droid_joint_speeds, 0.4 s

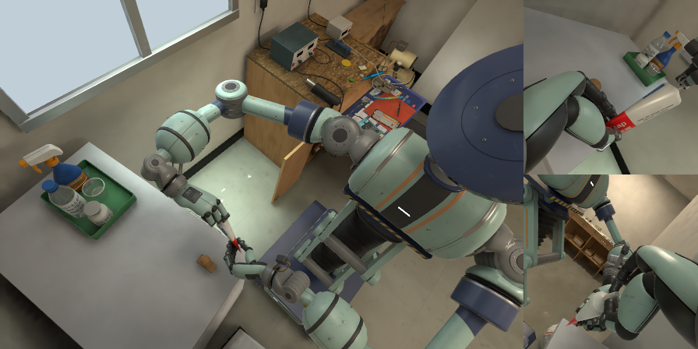R joints 48 76 -44 94 147 -89 -89, 412 -334 1045, -4 49 -87, -23 85 48, 2, tips 18 34 106, 19 56 108, 7 45 63, -10 43 56. L joints 67 8 -91 98 38 -29 117, 410 -273 953, -41 -81 -41, -91 36 20, 7, tips 15 -35 125, 21 -57 126, 4 -56 125, -12 -53 122. Torso joints 410. Camera 557 -120 1785, -39 -27 -88, -68 72 8

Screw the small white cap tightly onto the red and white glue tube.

[-0.07, 0.07, 0.03, 0.05, 0.07, 0.08, -0.09, 1.00, 0.000, 0.000, 0.000, 0.000, 0.000, 0.000, 0.000, 0.000, 0.000, 0.000, 0.000, 0.000, -0.01, 0.00, 0.01, 0.02, -0.02, -0.02, 0.01, 1.00, 0.000, 0.000, 0.000, 0.000, 0.000, 0.000, 0.000, 0.000, 0.000, -0.001, 0.002, -0.001, 0.000]
